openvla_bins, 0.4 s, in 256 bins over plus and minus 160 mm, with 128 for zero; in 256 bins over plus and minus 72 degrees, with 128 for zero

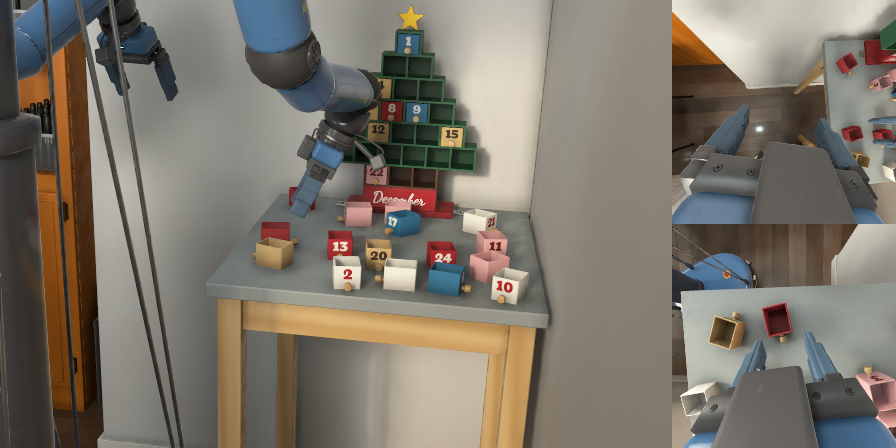R -63 -36 1527, -46 85 26, 0 -30 95, 56. L -345 -246 1576, 16 70 70, 92 14 -36, 94. Base. Camera 1259, 4 -95 -30

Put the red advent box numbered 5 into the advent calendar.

125 132 125 128 124 126 153 128 128 128 128 128 128 255 128 128 128
